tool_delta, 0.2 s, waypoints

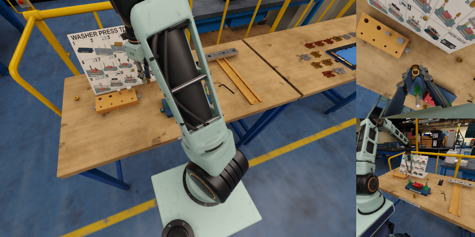R -154 479 537, 0 100 1, 42 -1 91, 23. Base. Camera 625, 0 85 53, 100 0 0

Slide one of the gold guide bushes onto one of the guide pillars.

R467493465500500500491
